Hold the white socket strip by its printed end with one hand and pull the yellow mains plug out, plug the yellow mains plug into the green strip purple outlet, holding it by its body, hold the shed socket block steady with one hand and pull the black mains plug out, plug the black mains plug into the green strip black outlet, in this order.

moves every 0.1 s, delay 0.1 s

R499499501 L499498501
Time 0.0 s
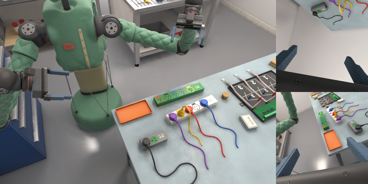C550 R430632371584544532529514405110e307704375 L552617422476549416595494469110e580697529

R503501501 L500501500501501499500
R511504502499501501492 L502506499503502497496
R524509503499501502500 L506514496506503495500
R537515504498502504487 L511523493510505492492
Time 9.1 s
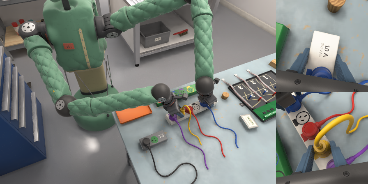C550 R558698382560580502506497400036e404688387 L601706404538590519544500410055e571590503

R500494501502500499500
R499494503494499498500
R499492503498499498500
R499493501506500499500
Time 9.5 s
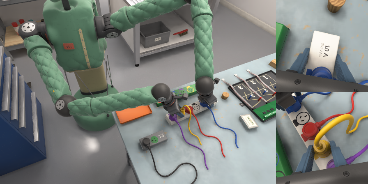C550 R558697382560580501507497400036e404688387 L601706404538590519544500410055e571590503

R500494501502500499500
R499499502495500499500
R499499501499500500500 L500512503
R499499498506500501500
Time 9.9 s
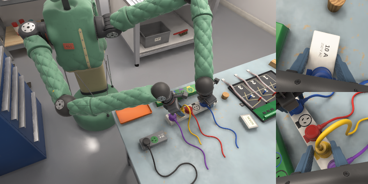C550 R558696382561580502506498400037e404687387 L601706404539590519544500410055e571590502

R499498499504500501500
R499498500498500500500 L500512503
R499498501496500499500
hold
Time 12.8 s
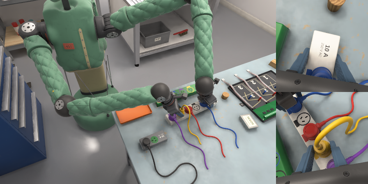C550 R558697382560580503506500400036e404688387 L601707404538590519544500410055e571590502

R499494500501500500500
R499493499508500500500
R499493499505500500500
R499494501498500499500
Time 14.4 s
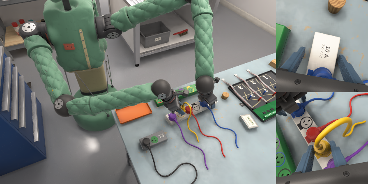C550 R558689382560580503506500400036e405682386 L600704404538590519544500410076e570588505

R506469528500502500500 L489455492498500504500
R509479538500502500500 L492447488496500509500
R509490541500502500500 L495447485494501514500
R510496544500502500500 L499449479492501517500
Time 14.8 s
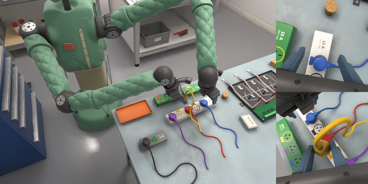C550 R561678394560580502503500400036e410677388 L597685400530594515544500410076e570585511

R510498543500502500500e513487507 L501456476493501516500
R509500543500503500500e514485507 L501467478495501512500
R508502540500503500500 L499479484496501508500
R507511535 L498489492
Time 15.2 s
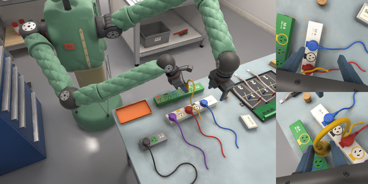C550 R565679411559580499499500400036e415673391 L598670391510599506542501409076e571588511

R505519526 L499494498
R502523513
R500523506
R499518501
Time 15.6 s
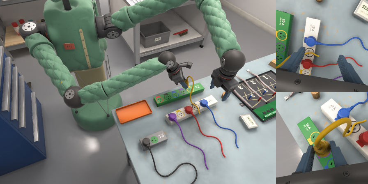C550 R568687420559580499498500400036e416678393 L598668390508600504542501409076e571588511

R498513501
R498506501
hold
hold
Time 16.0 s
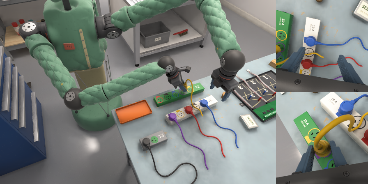C550 R567692420559580499499500400036e416680393 L598668390508600505542501409076e571588511

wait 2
L499499501
hold
L498499501
hold
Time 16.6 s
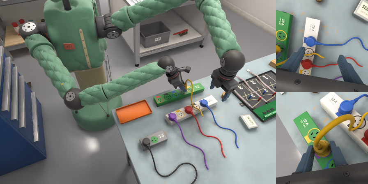C550 R567692420559580499498500400036e416680393 L598668390508600505542501409076e571588511

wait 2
R499499501
R499500501
R499501501
R499502501
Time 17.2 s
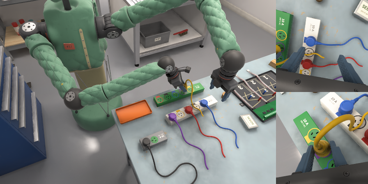C550 R567693420559580499499500400036e416680393 L598668390508600505542501409076e571588511

R499502501 L499498501
R499501501
R499501501
R499502501
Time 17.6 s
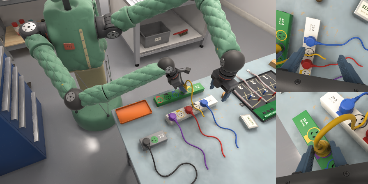C550 R568694421559580499498500400036e416681393 L598668389508600505542501409076e571588511

R498502500
R499502500
R499503501
R499503501
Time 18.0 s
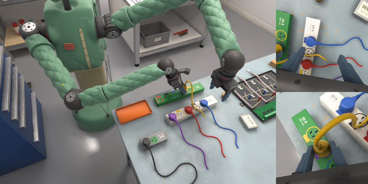C550 R567695420560580499499500400036e415682393 L598668390508600505542501409076e571588511

R499502501
R499501501500500500500
R499501501
hold
hold
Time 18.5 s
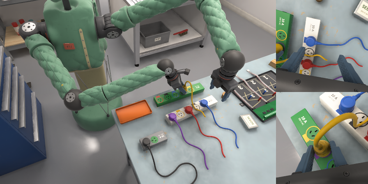C550 R567696420560580499498500400036e415682393 L598668390508600505542501409076e571588510

R499504501
R499508501
R499512501
R499513501
R499515501
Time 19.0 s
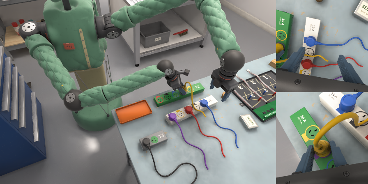C550 R567698420561579498498499400036e414683393 L597668390508600505542501409076e571588510

R499517501
R500514501
hold
hold
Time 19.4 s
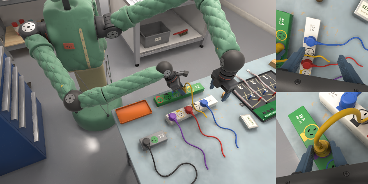C550 R567699420562579499498500400036e414685393 L597668390508600505542501409076e571588510

R499504501
R499498501
R499497501
R499497501500500501522
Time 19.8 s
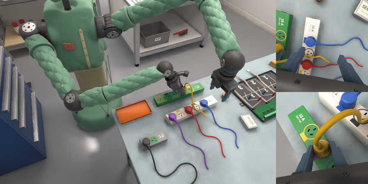C550 R568699420560580499498500400036e415684393 L598669389508600505542501409076e571588510

hold
hold
R499497501
hold
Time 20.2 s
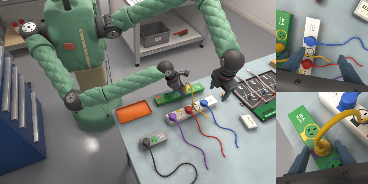C550 R567699420560580499498500400058e415683393 L598668390508600505542501409076e571588511

hold
hold
hold
R495492501e502503503 L494499499499499501500
R490484500 L488501495499500502500
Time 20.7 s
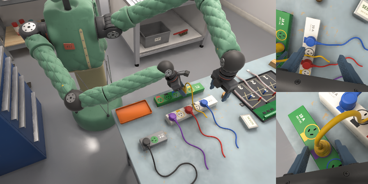C550 R567699420560580499498500400058e414683393 L598668389508600504542501409076e571588511

R481474496500501500500 L479504490498500504500
R473469489500503500497 L471506485497500506500
R468473478501507501500 L465507481497500507500
R465484467501511502500 L462508480497501508500
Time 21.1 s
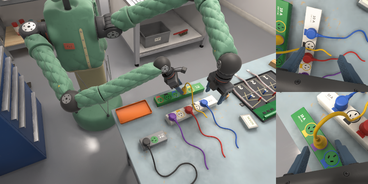C550 R559689417560580497495500400055e408679387 L589671384502600501542500409076e571589506

R464490459501513502500 L460509478496501509500
R466493458501513502500 L461509479495500509500e502513479
R466493458501514503500 L461508479495500508500e502513478
R465493458501514503500 L460508479496501508500
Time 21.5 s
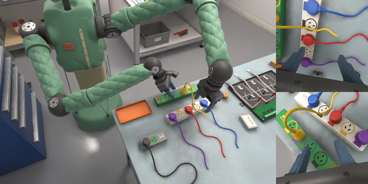C550 R545685400556582488477501403055e396678379 L573675375490599496541501409076e571591501

R465492459501514502497e477501489 L460508479496501508500
R465494458501514502496 L461509479496500509500
R465494458501513502500 L461508479496500509500
R465493459501513502500 L461508479496501509500
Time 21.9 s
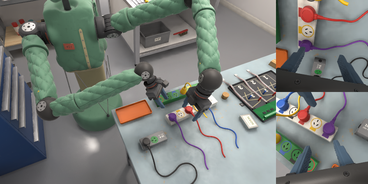C550 R531683382550584478458502409051e384677374 L557680366478597491541501409076e570594493

R464493458501514503500 L461509480495501509500
R464493458501514503497 L461511480495500509500
R466495458501515502500 L462512480495500509500
R466498456501516502500 L463515481495501510500
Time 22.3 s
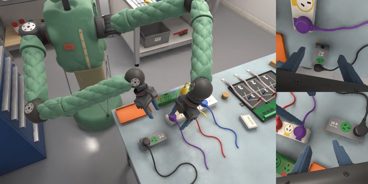C550 R516681365542586471441502420048e373674370 L541685357466593486540501408076e570597485

R471506457501516503500 L467517484496501509500
R478512461501515503500 L473519488497500507500
R487515472501512502500 L480516492497500504500
R495513485500507501500 L489509496498500503500
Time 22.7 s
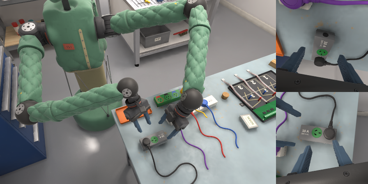C550 R506684347532588464424501435048e368674368 L528693350456588482539501408076e570602479

R500507495 L495502499
R500501499500501500500 L498500501
hold
hold
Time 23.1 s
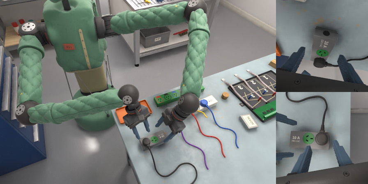C550 R506688344529588463421500438048e368675368 L526694349454587481539500408076e570603479

R499498501 L499498501
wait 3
R499498502
L500498501
hold
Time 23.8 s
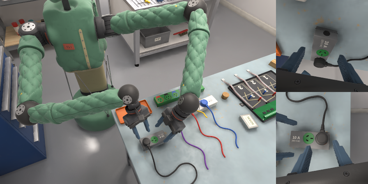C550 R506688345529588463422500438048e369675368 L527694349454587481539500408076e570603479

hold
R501505498499501500500 L495504500
R504512495e510511505 L491511498
R506519491 L488519496
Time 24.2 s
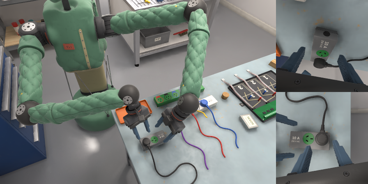C550 R507690344529588462421500439048e369677369 L525697349454587481539500408076e570604477

R506521490 L487521495
R505519492500500500500 L488519496
R503512496 L492511498499500500500
R501504499 L496504500
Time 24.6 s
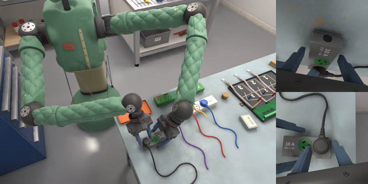C550 R509698340529588463421500439048e371680370 L521705347454587481539500408076e569606472

L498499501
hold
R499498500500500500460 L498498501500500500460
R499498500500500500460 L499499501500500500460
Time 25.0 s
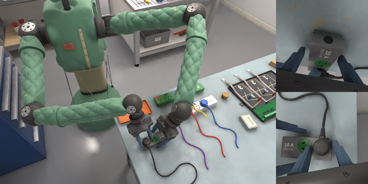C550 R509699340529588463421500439048e371680370 L521705347454587480539500408076e569606472

R499498501500500500460 L499498501500500500460
R499498501500500500460 L499498501500500500460
R499498501500500500490 L499497501500500500460
R499498501500500500490 L499497501500500500490
R499498501500500500490 L499497501500500499490
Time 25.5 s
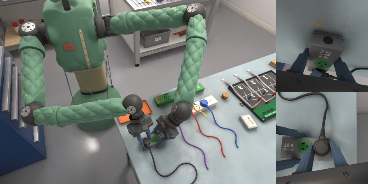C550 R509699340529588463421500439036e371680370 L521706347454587481539500408055e569606472

L499498501500500499490
hold
L499498501
hold
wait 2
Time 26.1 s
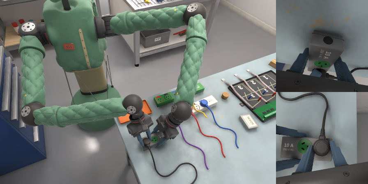C550 R509699340528588463421500439036e371680370 L521705347454587481539500408055e569606472

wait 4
R499497500 L499502501
R499495500 L499507501e501514491
R499493501498500501500 L499511501e501515490
R499491501497500502500 L499515501e499513488
R499491501500500499500 L499516501e498510488
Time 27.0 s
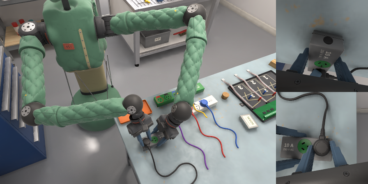C550 R509699340527588462421498439036e372679370 L521706347453586480539500408055e570608472

R498491500503500495500 Le497509487
R499492500501500498500
R499491501497500503500
R499490502498500501500 L500516502500500500500
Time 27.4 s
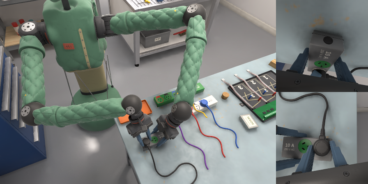C550 R509698340528589463421500439036e372679370 L521706346454586480539500408055e569608472

R498491501502500496500
R498492501500500498500
R499492501497500503500
R499491502499500500500 L499516502
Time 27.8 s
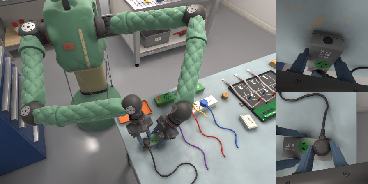C550 R509698340528588463421499439036e372679370 L521705346453586480539500408055e570608473

R498491501502500496500
R497492501500500498500 L499517501501500498500
R499495502497500503500 L499515502
R499499502499500502500
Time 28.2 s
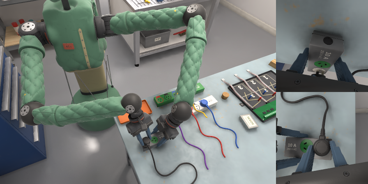C550 R509695340529588462421500439036e372678370 L521706346454586480539499408055e569608472

R499500501503500497500 L500515502
R498499500503500497500
R499499501500500501500 L499515502
hold
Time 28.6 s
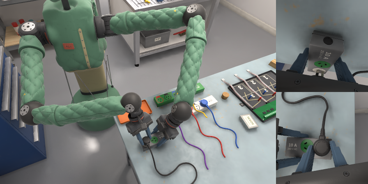C550 R509695340530588463421502439036e371679370 L521706346454586480539499408055e569608472

R500499501
hold
R499499501
hold
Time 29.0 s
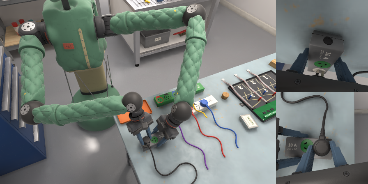C550 R509695340529588462421500439036e372678370 L521706346454586480539499408055e569608472

hold
R499490501 L500509502
R499483501 L500504502500500499521
R499487501 L499501502
R499493501 L499498502
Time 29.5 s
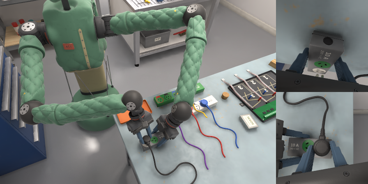C550 R510691340529588463421500439036e372676370 L521707346454586480539500408076e569608472

R498481502 L498492501
R497462503 L498491502
R499453506 L501488503500500500500
R503453510 L505483504
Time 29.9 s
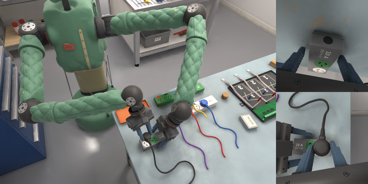C550 R509680340529588463421500439036e373669369 L521704347454587480539499408076e569606473

R509458519 L512473505
R513466528e525487507 L518464507500501499500
R517478538 L526459509499503497500
R519488543 L532460510499504495500
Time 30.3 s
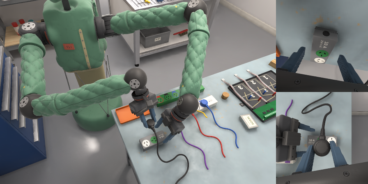C550 R515666351529588463421500439036e381662371 L529691349455587480538498407076e571603480

R520494545500501500500 L537463509499505494500
R519498544 L538467509499506494500
R520499545 L541471510499506494500
R520499545e523486510 L543475511499506493500
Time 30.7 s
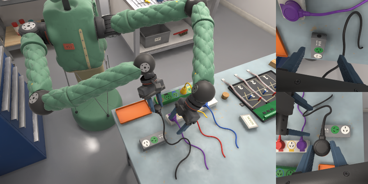C550 R523665369528588462420500440036e391661375 L545678353461590482530494405076e572600488

R520498545e523478510 L546478511498506493500
R520497545500500500500e523472510 L547481511498506493500
R520499546e526480514 L547484512499506494500e501502496
R520498546e526478515 L544487511499505494500e503508499
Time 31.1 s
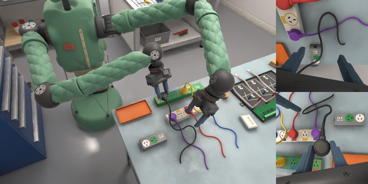C550 R532665388528588462420499440036e399649379 L565670357467593483520489403076e573600493

R519501544501500500500e526479516 L533491508499503495500
R519503542 L520493506499502497500
R516516538 L508495503
R512528529
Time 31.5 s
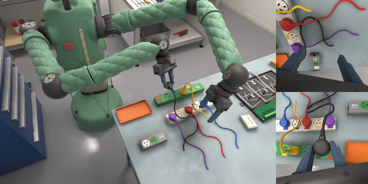C550 R541668405527589463420499440036e408644384 L576668360471594483516487402076e575601495

R507537518 L499498500
R503540509
R500536505
R499529503
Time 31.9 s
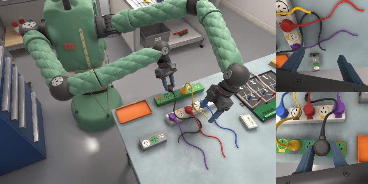C550 R543684410528589463420500440036e411652386 L576668360471594483517487402076e575601495

R499520501
R499515501
R499508501
L499498501
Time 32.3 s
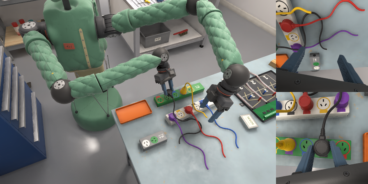C550 R543691410528589463420500440036e410656386 L576668360471594483517487402076e575601495

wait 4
L498498501
hold
L498498501
hold
hold
R498499500
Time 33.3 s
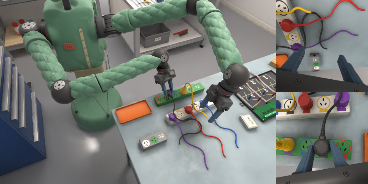C550 R543692410528589463420500440036e410656386 L575668360471594483517487402076e575601495

R498500500
R498501500
R499502501
R499502501
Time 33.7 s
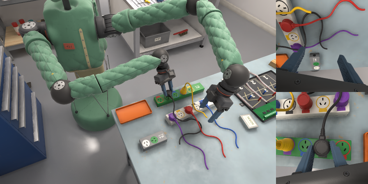C550 R543692410528589463420500440036e410656385 L575668360471594483517487402076e575601495

R499502501
R499502500
R499502500
R499502501
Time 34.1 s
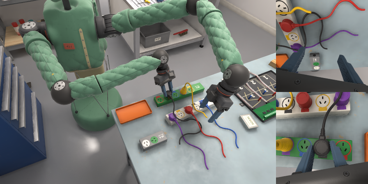C550 R543694410528589463420500440036e410657385 L575668360471594483517487402076e575601495

R499503501
R499503501
R499503501
hold
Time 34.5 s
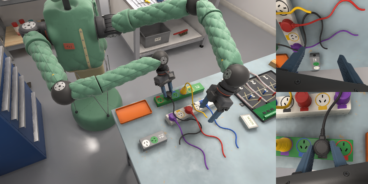C550 R543695410528589463420500440036e410658385 L575668360471594483517487402076e575601495

hold
R499500500500500500500
hold
R499501501
R499504501
R499508501
R499511500
